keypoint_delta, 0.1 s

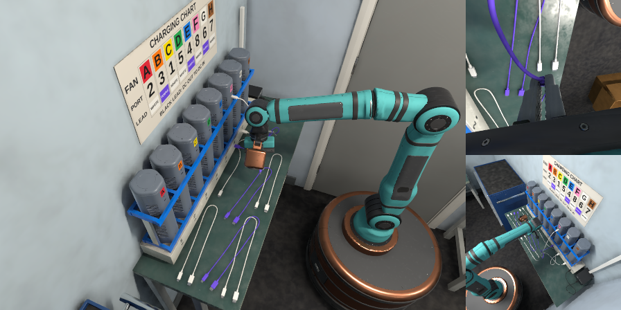R 107 902 730, 8 94 -33, 99 -12 -9, 7. Camera 1833, 0 75 66, 100 0 0

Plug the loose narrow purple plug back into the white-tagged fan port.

R508460520522497496506493489
